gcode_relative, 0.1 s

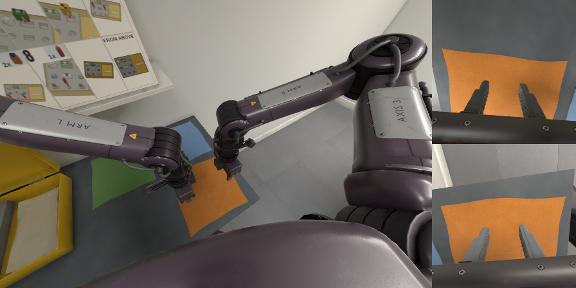R 374 -127 73, -1 0 -100, -97 -25 1, 46. L 332 39 72, 0 0 -100, 97 24 0, 46. Base. Head -15 52. Camera 128 -20 598, 59 -16 -79, -26 -97 0

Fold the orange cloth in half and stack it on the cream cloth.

T1 G91 G1 X0.0 Y0.0 Z-8.0 A-0.1 B-0.2 C0.0 S46.0
T2 G91 G1 X0.1 Y0.4 Z-7.9
